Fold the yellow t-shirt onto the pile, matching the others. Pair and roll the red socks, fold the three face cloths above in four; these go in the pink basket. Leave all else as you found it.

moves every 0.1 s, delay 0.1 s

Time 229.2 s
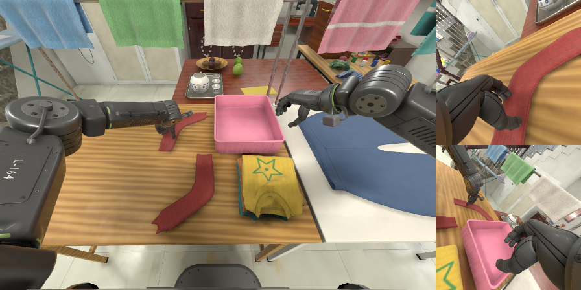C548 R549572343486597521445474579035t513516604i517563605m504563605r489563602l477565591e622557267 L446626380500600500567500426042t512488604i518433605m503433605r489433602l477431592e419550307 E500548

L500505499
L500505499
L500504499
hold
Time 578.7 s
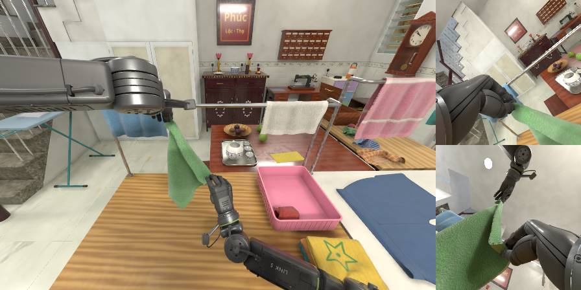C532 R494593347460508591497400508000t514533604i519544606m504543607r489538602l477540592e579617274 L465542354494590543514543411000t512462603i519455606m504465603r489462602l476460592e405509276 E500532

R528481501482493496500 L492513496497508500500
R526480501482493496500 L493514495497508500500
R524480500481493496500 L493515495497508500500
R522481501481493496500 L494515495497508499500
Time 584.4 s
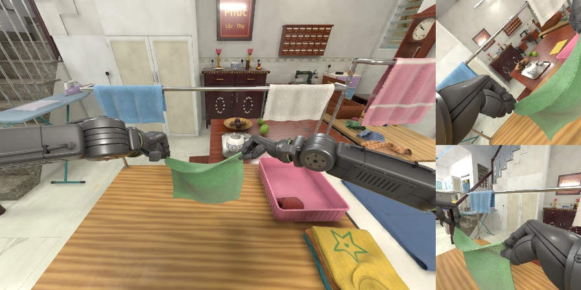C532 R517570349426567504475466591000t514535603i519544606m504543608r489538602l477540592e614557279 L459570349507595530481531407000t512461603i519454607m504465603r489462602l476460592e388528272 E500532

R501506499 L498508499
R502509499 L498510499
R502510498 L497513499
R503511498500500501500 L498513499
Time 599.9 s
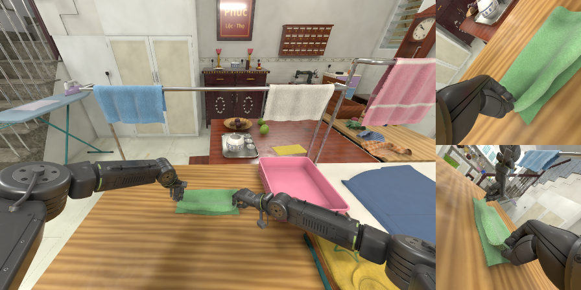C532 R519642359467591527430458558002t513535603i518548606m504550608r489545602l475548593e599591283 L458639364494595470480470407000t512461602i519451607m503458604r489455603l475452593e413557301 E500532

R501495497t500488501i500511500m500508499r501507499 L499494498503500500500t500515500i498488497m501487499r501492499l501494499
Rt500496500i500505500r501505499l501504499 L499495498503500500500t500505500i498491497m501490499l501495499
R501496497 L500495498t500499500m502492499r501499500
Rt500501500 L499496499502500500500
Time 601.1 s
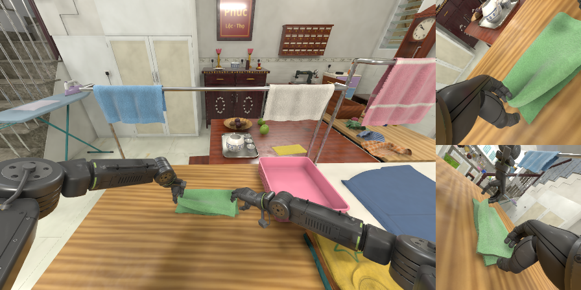C532 R520640359468591527430458558030t513518604i517561605m503560605r490561602l477562592e601590283 L457637364494596474481474406031t513482604i518437605m504439606r490439602l477437591e412555300 E500532

Li499505500
hold
Li499504499
R499499499 Li499504499m500498500
hold
Lm500497500
hold
Lm501496500
hold
Lm501496501
hold
R501499498 L499497499502500500500i500504499
R504498496 L498494498504500499500m500496501
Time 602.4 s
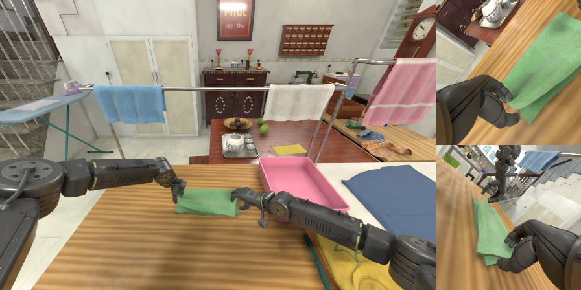C532 R520640359468591527430458558030t513518604i517561605m503560605r490561602l477562592e600590283 L457637364494596474481474406030t513482604i517439605m503440605r490439602l477437591e412555300 E500532

R508496493 L497489498506501498500
R512493491501500501500 L495485497509501498500
R513491490 L493482497511502497500i499501500
R513490492500499500500 L492482496512503497500i500499500m500501500
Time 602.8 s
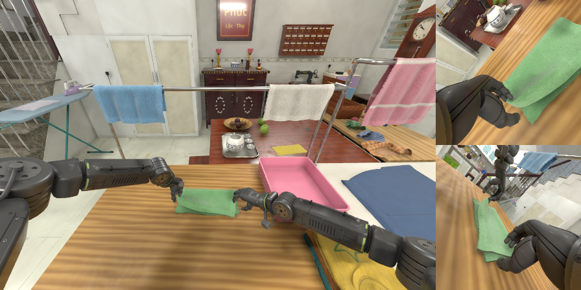C532 R522639357468591527430458558030t513518604i517561605m503560605r490561602l477562592e602589281 L456634364496598481480481404030t513482604i517443605m503436606r490439602l477437591e409553299 E500532

R510489493 L489483496512504496500m500502499
R509488495499499499500 L487484495512505496500i500498500m500503499
R507487496498499498500 L485485495512505496500
R506486496498498498500 L483486494512505497500i500498501m500503500
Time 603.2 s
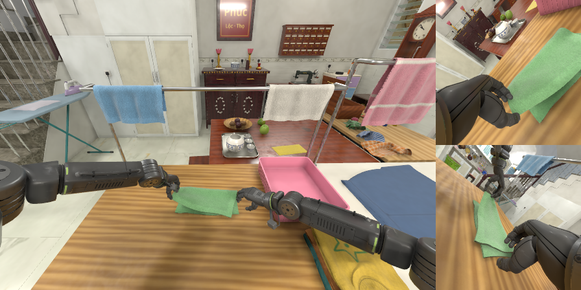C532 R526636356468591526430458558030t513518604i517561605m503560605r490561602l477562592e606586280 L453629363499600494475494403030t513482604i517442605m503438605r490439602l477437591e402551294 E500532

R505486497 L481488493512505497500i500497501e476500479
R504486497499498498500 L478489492511505497500
R503486498 L478491492510505497500
R502487499499499498500 L480493493509504497500i500498500
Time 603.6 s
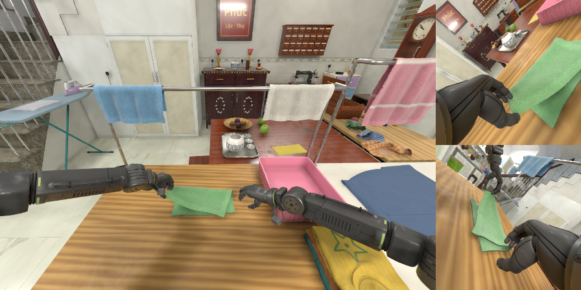C532 R528631355469592524428461557030t513518604i517561605m503560605r490561602l477562592e608584279 L447625362502600507470507405030t513482604i517440605m503439605r490439602l477437591e394551287 E500532

R501491499499499499500 L486496495507503498500i500498500
L492498496
L496499498
hold
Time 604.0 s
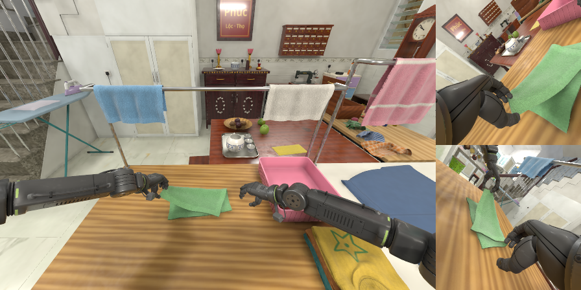C532 R528629355470593523427462556030t513518604i517561605m503560605r490561602l477562592e608582280 L443624361505599514467514407030t513482604i518439605m503440605r490439602l477437591e388552282 E500532

hold
L500499503
L501499507500499500500m501501499
L502500513
L503501517500498500500
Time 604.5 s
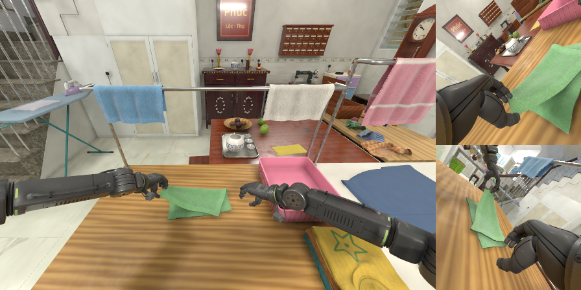C532 R528629355470593523427462556030t513518604i517561605m503560605r490561602l477562592e608582280 L443624362505599514467514407030t513482604i518439605m503440605r490439602l477437591e388552282 E500532

L503502519500498500500
L503503519500498500500m500501500
L504504518500498500500
L504506517500497500500
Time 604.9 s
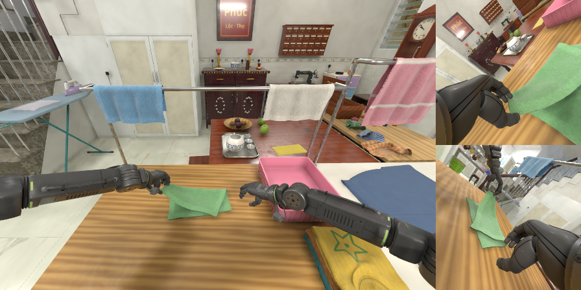C532 R528629355470593523427462556030t513518604i517561605m503560605r490561602l477562592e608582279 L444625367504599513469514406030t513482604i518439605m504440605r490439602l477437591e392553286 E500532

L503509516500497500500
L503512515500497500500
L502515514500497500500e516508514
L502517513500497500500
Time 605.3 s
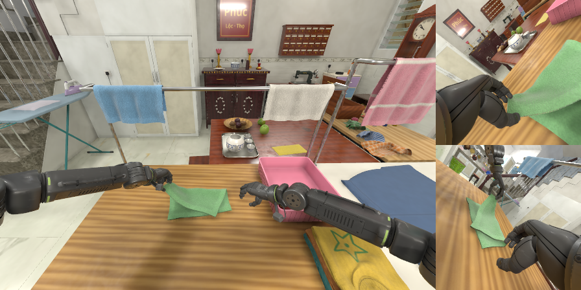C532 R528629355470593523427462556030t513518604i517561605m503560605r490561602l477562592e608582279 L445627373504599513471514405030t513482604i518439605m504440605r490439602l477437591e396554290 E500532

L502517510
L502514507501498500500
L501509503i500500501m499500500
hold
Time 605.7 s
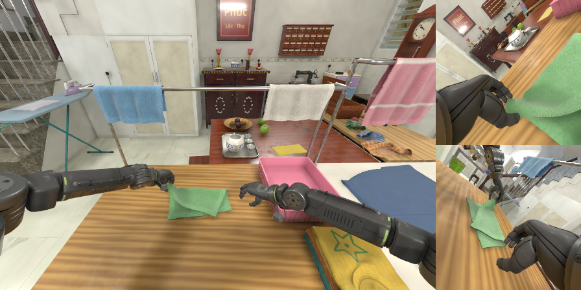C532 R528629355470593523427462556030t513518604i517561605m503560605r490561602l477562592e608582279 L445632377504599513474513404030t513482604i518439605m504440605r490439602l477437591e400557293 E500532

L500501500
Li500500499
Lm501500500
Li500500499
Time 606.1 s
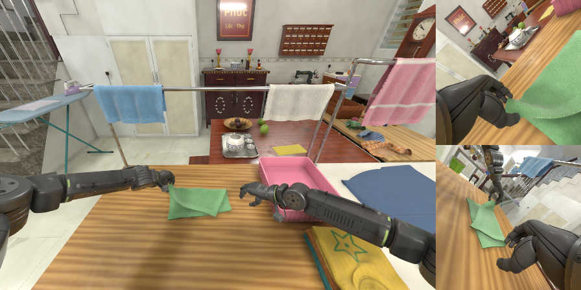C532 R528629355470593523427462556030t513518604i517561605m503560605r490561602l477562592e608582279 L445634377504599514475514404030t513482604i518439606m503440605r490439602l477437591e401558293 E500532

hold
Lm500490500r500491500l501496500
Lm500487502r500487501l503493500
Lm500486502r500487501l502488498
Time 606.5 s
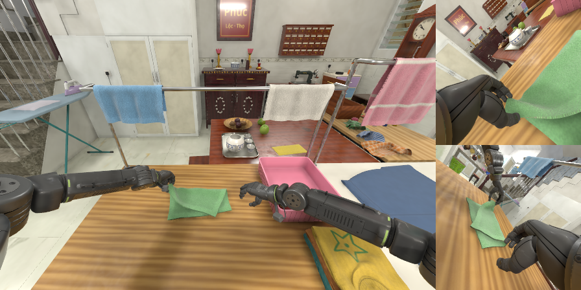C532 R528629355470593523427462556030t513518604i517561605m503560605r490561602l477562592e608582279 L445634377504599514475514404032t513482604i518439605m503435605r490435603l477435591e401558293 E500532

Lm500486500r500487499l500488498
Lm500486499r500486498l499489497
Lm500486499r500486498l498491497
Lm500486498l498492497
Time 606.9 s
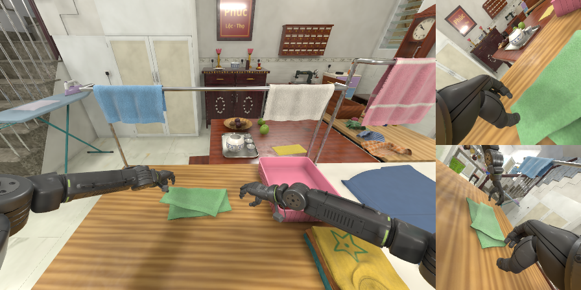C532 R528629355470593523427462556030t513518604i517561605m503560605r490561602l477562592e608582279 L445634377504599514475514404042t513482604i518439605m503417606r490417602l478421589e401558293 E500532

Lm500489498r499493499
Lr499494499l499496499
Lr499495499l500497498
Lr500496499l499496498
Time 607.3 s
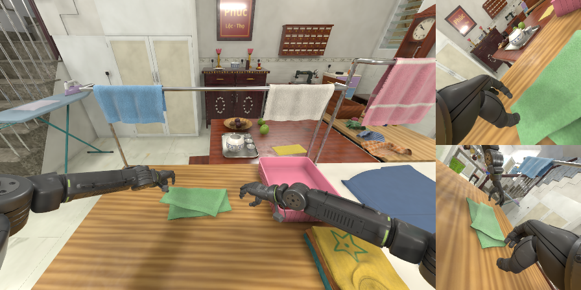C532 R528629355470593523427462556030t513518604i517561605m503560605r490561602l477562592e608582279 L445634377504599514475514404048t513482604i518439605m503404604r489407601l476413586e401558293 E500532

Ll499497498
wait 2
R497499499499503499500r500498500l500499500 L501497496500499500500i500501500m500511501r501510502l501504502
R495499499498506498500t500505500i500498500m500499500 L502495493500498500500m500516501r501515502l502508504
R490499500497511497500t500502500 L503492488499497500500m500516501r500516502l501510505
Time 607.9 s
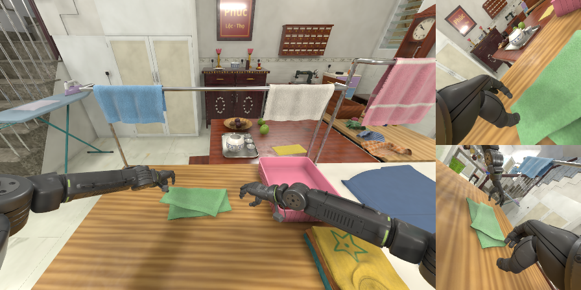C532 R528629355470593523427462557030t513518604i517561605m503560605r490561602l477562592e608582279 L445634377504599514475514404047t513482604i518439605m503406604r489406600l475412586e400558293 E500532

R487499501496515496500t500504500m500499500 L505491484499496500500m500512500r500513500l500511504
R485499502496518496500t500499500 L506491482499495501500m500512500r500512500l500512502
R484498503495519496500 L507492480499495501500m500512500r500512500l500512501
R485498504496520496500 L506494480499494501500t500503500m500512500r500512500l500509499
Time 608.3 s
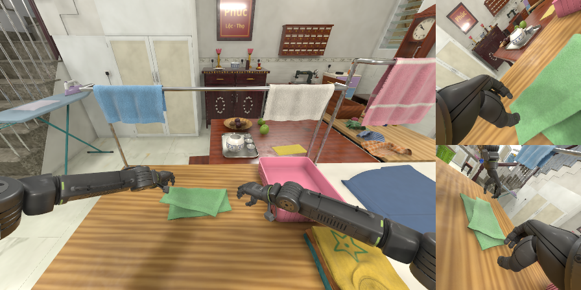C532 R525629355477595522433468567025t513521604i517559605m503559605r490559602l477562592e606585281 L447631373503599513478513403037t513482604i518440605m503425605r490425602l477428593e398558292 E500532

R484498504495520496500e478514513 L507496479499494500500t500502500m500505500r500510500l500505499
R484499504495520496500 L508498477499494500500t501492499i500505500m500499500
R483499504494520496500 L509500476498494500500t500499500i500500501m500502500r500501500l500501500
R482502504494519496500 L510502474498494500500t500498500i500501500m500502500r500501500e498500498
